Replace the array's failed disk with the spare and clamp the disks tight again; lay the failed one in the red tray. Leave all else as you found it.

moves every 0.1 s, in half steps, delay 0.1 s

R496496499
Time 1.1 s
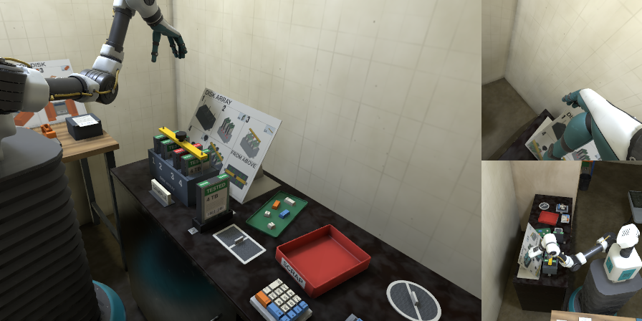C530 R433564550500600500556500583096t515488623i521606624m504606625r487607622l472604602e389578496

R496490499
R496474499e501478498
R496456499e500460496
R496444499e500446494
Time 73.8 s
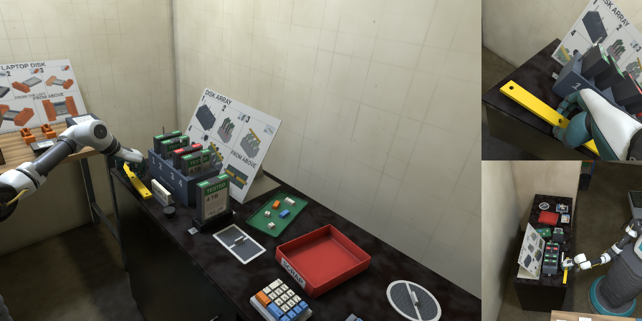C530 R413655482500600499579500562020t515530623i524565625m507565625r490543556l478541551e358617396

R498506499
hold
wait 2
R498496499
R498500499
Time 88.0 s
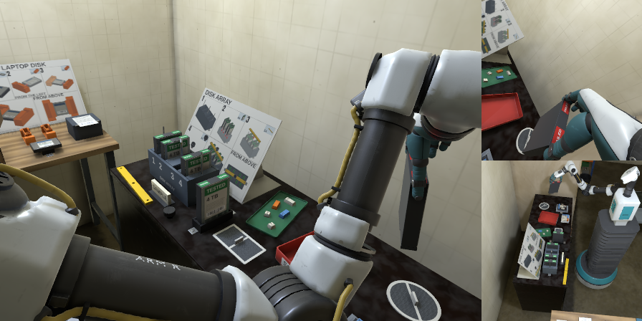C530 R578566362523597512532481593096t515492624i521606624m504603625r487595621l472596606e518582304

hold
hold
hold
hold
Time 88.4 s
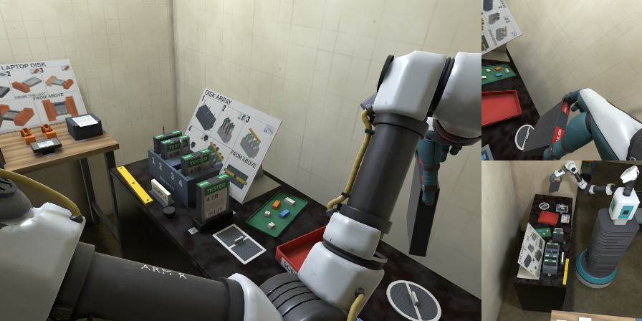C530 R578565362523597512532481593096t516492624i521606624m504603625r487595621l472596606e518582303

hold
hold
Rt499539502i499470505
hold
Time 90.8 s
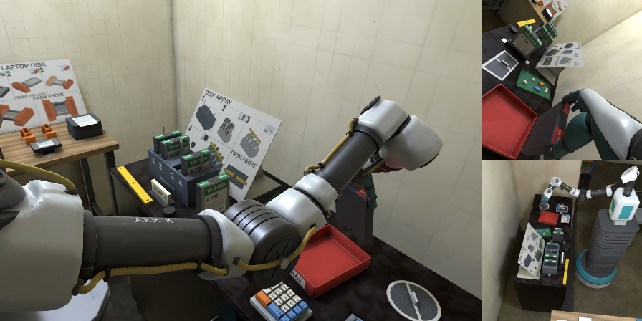C530 R570604404524594525446492584096t515491624i521606624m504603626r487595621l472596606e508579334

R495528505500496498500
R496514499
hold
hold
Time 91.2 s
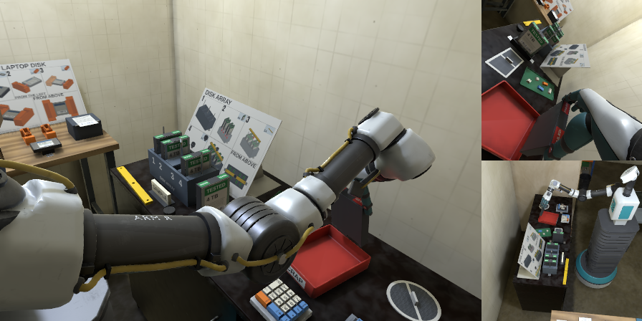C530 R570609405524594525445492583096t515491624i521606624m504603626r487595621l472596606e508579334

hold
hold
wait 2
R492514498
R488536499500502498500
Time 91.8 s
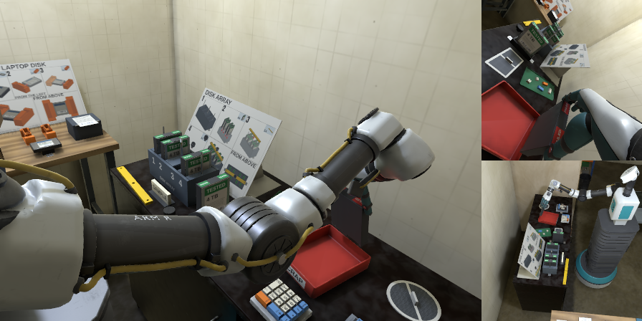C530 R570609405524594525445492583096t515491624i521606624m504603626r487595621l472596606e508580334

R487554501
R492554500
R496546499
R495534497502500498500
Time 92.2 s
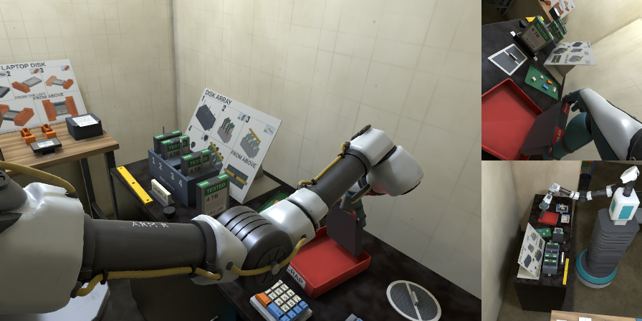C530 R568621405524594525445492583096t515491624i521605624m504603626r487595621l472596606e505584333

R489520493506500493500
R478512487507500487500
R466512480513500480500
R456516476516500473500
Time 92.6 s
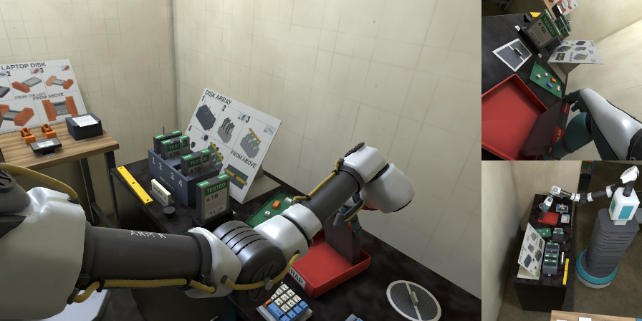C530 R566626404529591528445492583096t515491624i521606624m504603626r487595621l472596606e501595328

R455522473517500471500
R458530476517500471500
R462534479513500480500
R466540480507500489500
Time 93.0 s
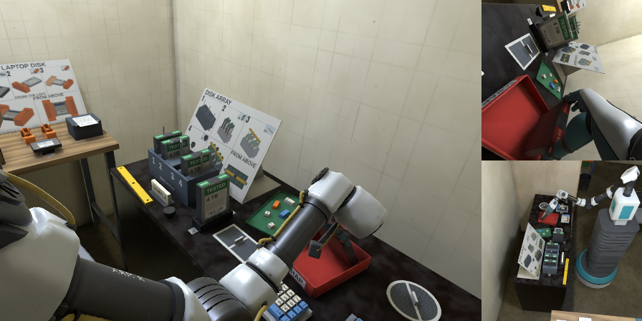C530 R559631399546580538444493582096t515491624i521606624m504603625r487595621l472596606e490611315

R471544483
R474550486
R480546489
R485536493498500500500
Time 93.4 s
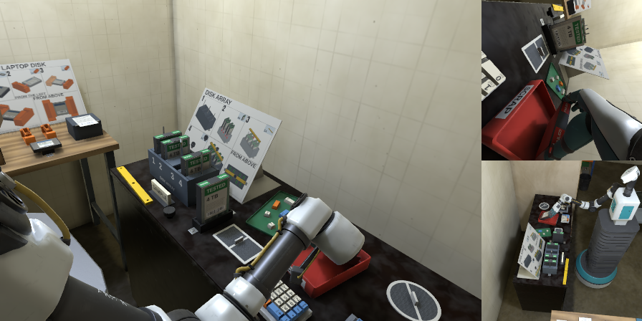C530 R553640396548578541443492582096t514491624i522605625m503603625r487595621l472596606e484616310

R489530493
R493528496
R495528497
R494526499
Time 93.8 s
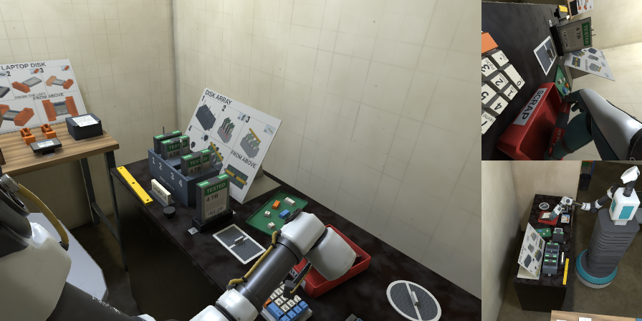C530 R552647395548578541443492582096t514491624i522603625m503603625r487595621l472596606e482617309

R492524498t501539503i498474504
R492524498
R495524497
R497522497
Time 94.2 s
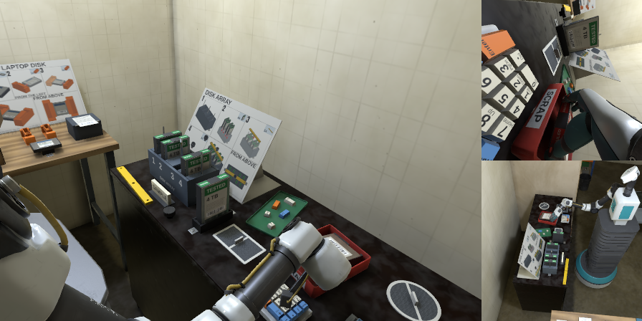C530 R551653394548578541443492582093t515494625i523598627m502606625r487596621l472596606e481618308

R496512499i496486502m503473500r501496501
hold
hold
hold
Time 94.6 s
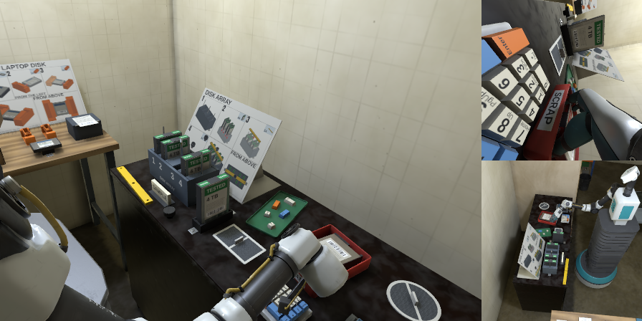C530 R550656394548578541443492582091t515495625i523593628m502607625r486597621l472596606e480618308

Ri496490501r503495501
hold
Rt499535502i496491501m504472500
R500496500
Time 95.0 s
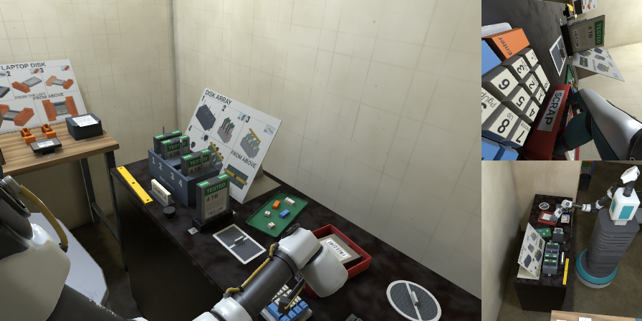C530 R550656394548578540443493582090t515494625i523591628m502606626r486597622l472596606e480618308

Ri496493500m504472499
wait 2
Rt499518503i497497501m502486501r501498500
Rt501500500i500501500m499500500r499500500
Rt500498500i500503500m500502499r500502500l500502499
Rt499498499i500504499m500503498r500504500l501501500
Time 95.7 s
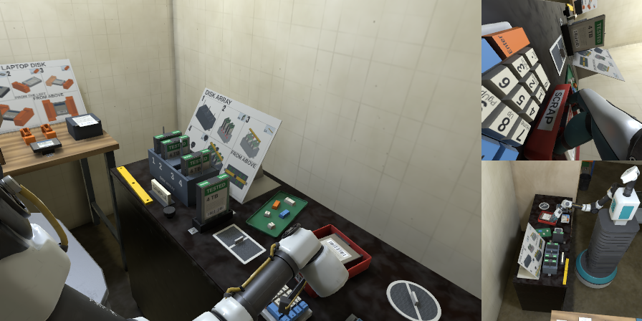C530 R551656394548578540443493582093t516493625i524592628m502608625r486597622l472596606e480618309

hold
hold
Rt500499500l500502499
Ri500504499l499502499
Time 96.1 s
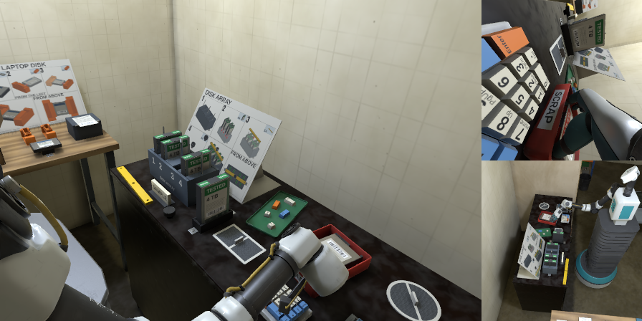C530 R551656394548578540443493582095t515491624i524593628m503609624r486600622l473597606e480618309

Rm500502499
R498496500i500505499
hold
Ri499505498
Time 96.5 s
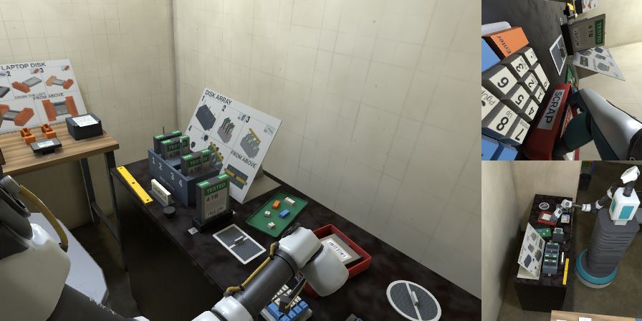C530 R551656394548578540443493582096t515491624i524595628m503610624r486601622l473597606e480618309

Ri499502499m500502500
Ri500499500
hold
hold
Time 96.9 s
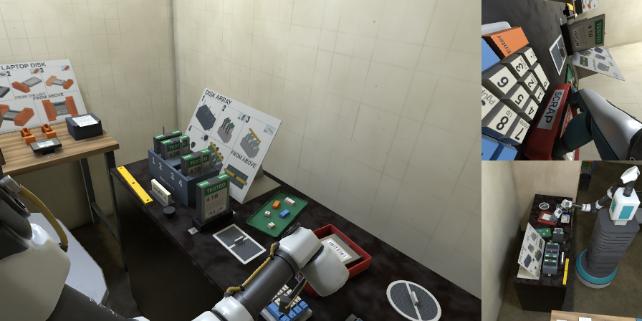C530 R551656394548578540443493582096t515491624i523594628m503610624r486601622l473597606e481618309

hold
Ri500503499
Ri500504499
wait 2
Ri500504498
Rm501501499
Ri500504498
Ri500505498
Ri500506497
Ri500507497
Ri500508497
Ri500508497
Ri500507497
Ri500501499m500501500
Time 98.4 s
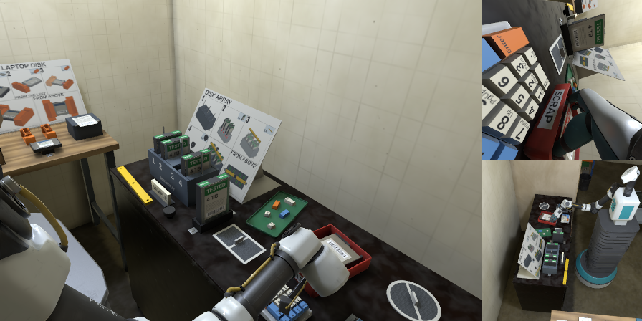C530 R551656394548578540443493582096t515491624i523599627m503610623r486601622l473598606e481618309

Ri500498500m500501500
Ri500497501m500501500
Rm500501500
Rm500501500
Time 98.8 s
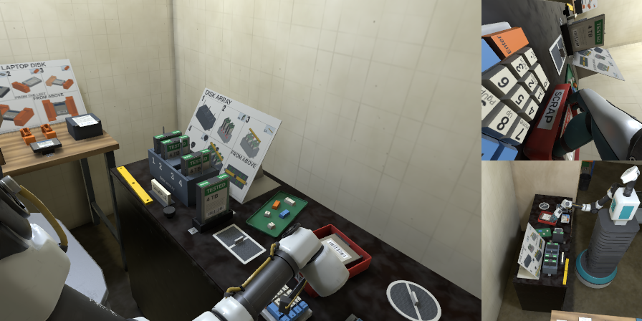C530 R551656394548578540443493582096t515491624i523595628m503610624r486601622l473598606e480618309

hold
hold
hold
Rm501500500
Ri500501500
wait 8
Ri500500499
hold
Ri500501499
hold
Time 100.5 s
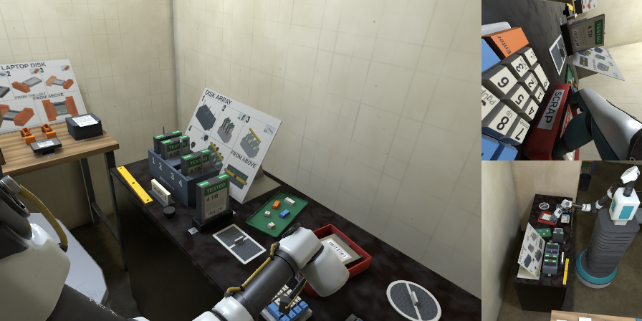C530 R551656394548578540443493582096t515491624i523594628m503610623r486601622l473598606e481618309

Ri500504498m500500499
Ri500505498
Ri500507498
R498494502i500508497m500501500
R498474502i501508497
R498450502i501508497
R498432498500500500500i500503499m500498501
R501426494500504502500t500498499i500503499m500500501r500504500l500504498
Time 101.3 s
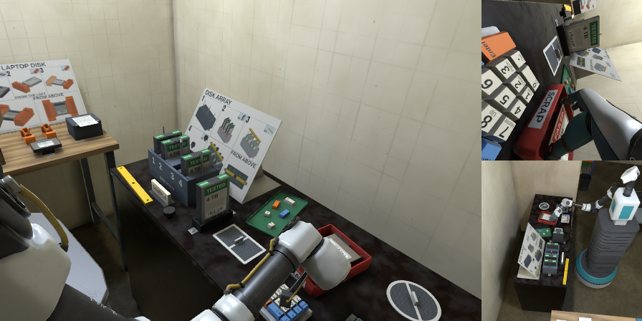C530 R551648394548578540443493582096t515491624i524598627m503610623r486601622l473598606e481617308

R511424480503512505500t500487494i499511495m501506496r501515495l500511493
R520424466508522510500i498516493l500515490
R528426451509532512500i498515493r501511495l500511493
R531424445511536515500i499513494
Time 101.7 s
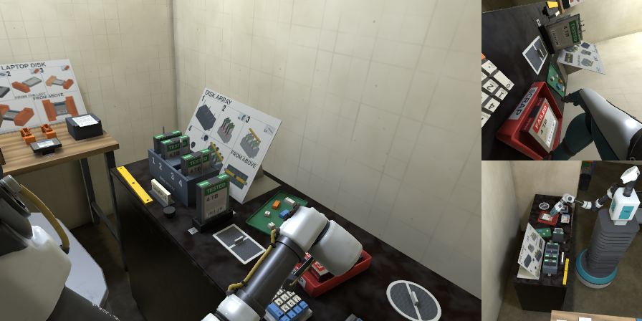C530 R555634388548580536456486589096t515479619i521607624m503616620r487615617l473610598e485617302

R534424442511536515500t500499499i500511494l499504497
R534428442511536515500i500509495
R537432439511538515500i500507496
R537436437511538515500
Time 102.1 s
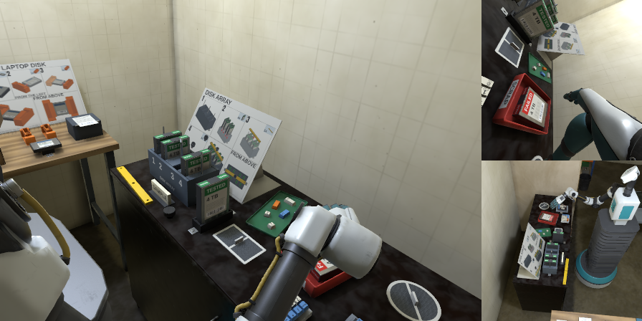C530 R562620376548582530482476595096t515478618i521614620m503616620r487617616l472614595e491614289

R538440433511536515500i500505497
R540444431511536515500
R540448431509536514500i500504497
R539454435509534512500i500504497
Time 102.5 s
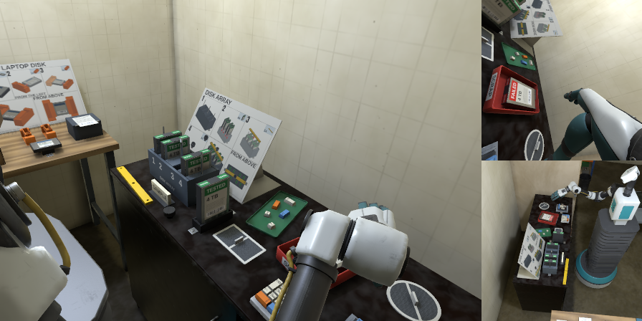C530 R570609362546585524508468594096t515478618i521615620m504616620r487617616l472614595e498606273

R532462448508528510500
R521474462505520507500
R508486481
hold
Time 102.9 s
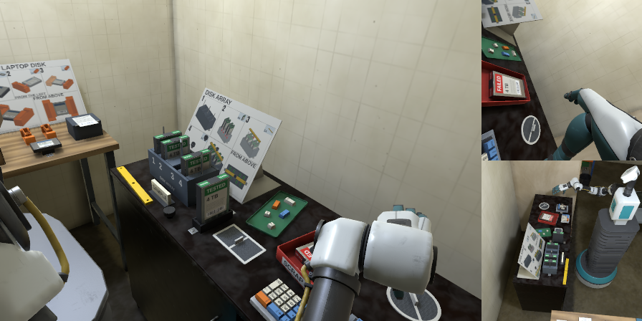C530 R575604353545587521524466591096t515478618i521615620m504616620r487617616l472614595e501599264

R498496502500500500500
hold
hold
B500502501
B499507504
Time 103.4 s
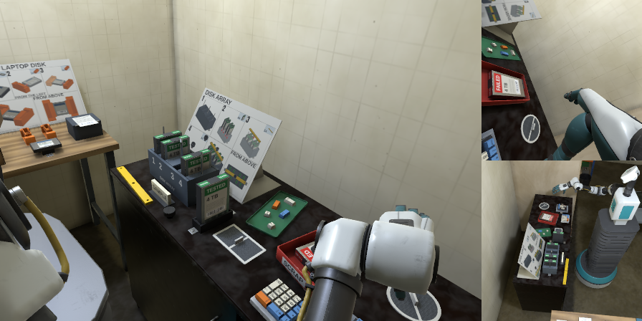C530 R575604353545587521524466591096t515478618i521615620m504616620r487617616l472614595e501598264

B498515508
B498524513
B497533517
B496540520
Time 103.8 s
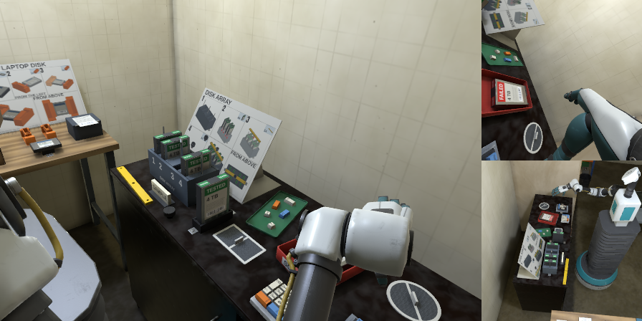C530 R566604365544587523521465592096t515478618i521615620m504616620r487617616l472614595e495599274

B495546524
R498498499 B494551527
B493556530
B493560532
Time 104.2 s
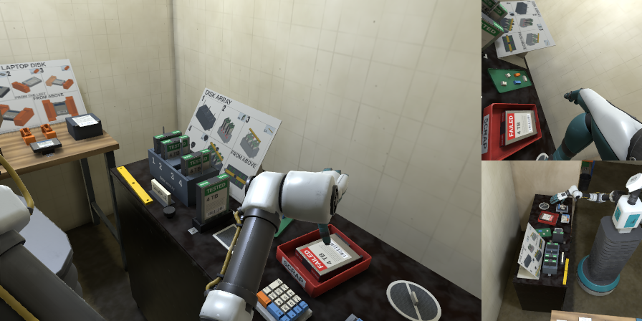C530 R544604390542587526513466593096t515478618i521615620m504616620r487617616l472614595e481599293

B493563533
B492565534
B491567535
B492566535
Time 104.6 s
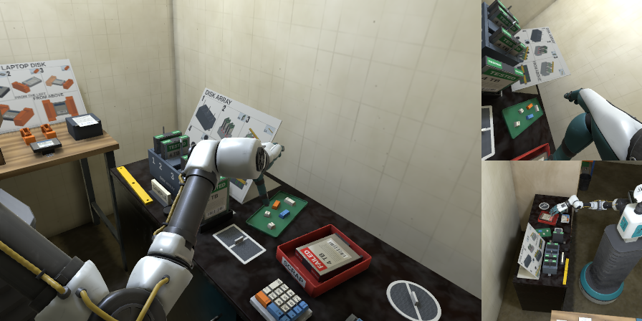C530 R512604420539587530503466594096t515478618i521615620m504616620r487617616l472614595e459599317

B492564534
B492563534
B493559532
B494555529
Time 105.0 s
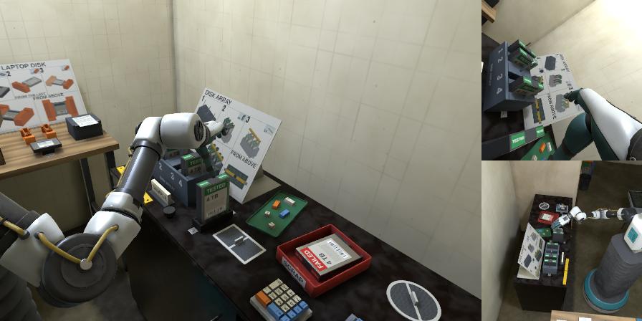C530 R478604446536587534494466594096t515478618i521615620m504616620r487617616l472614595e437598337

B494549526
B495543523
B496537520
B497530516
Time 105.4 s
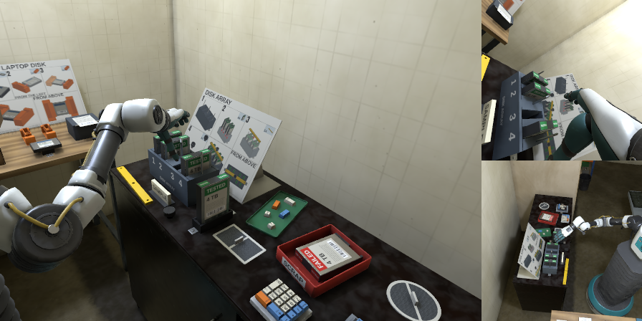C530 R453604462533587537487466593096t515478618i521615620m504616620r487617616l472614595e420598351

B498523512
B498515507
hold
hold
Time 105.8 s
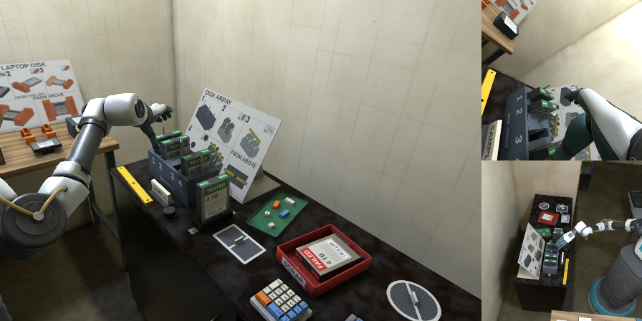C530 R444604467533587537485466593096t515478618i521615620m504616620r487617616l472614595e413598355

hold
hold
hold
hold
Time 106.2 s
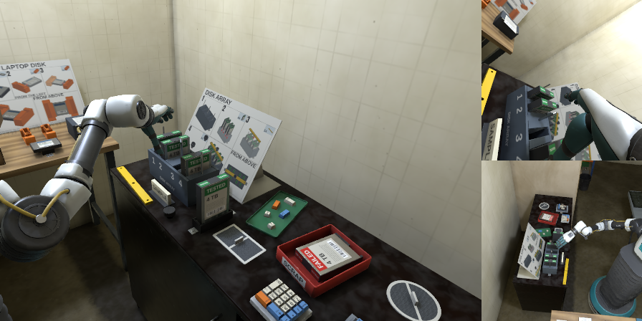C530 R445604466532587537485466593096t515478618i521615620m504616620r487617616l472614595e413598355

hold
hold
hold
R510498493499508504500
